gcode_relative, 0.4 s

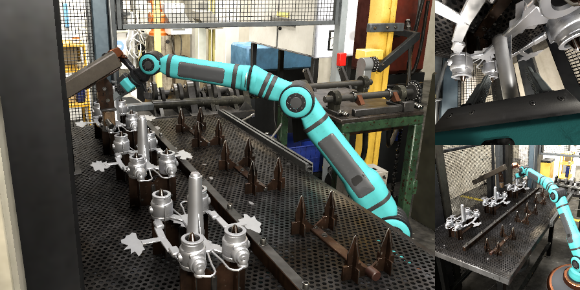R 1117 209 1061, 73 14 -67, -19 98 0, 75. Camera 33 1710 1480, 37 -87 -31, -92 -40 1

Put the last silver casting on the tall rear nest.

G91 G1 X-25.1 Y-4.3 Z23.3
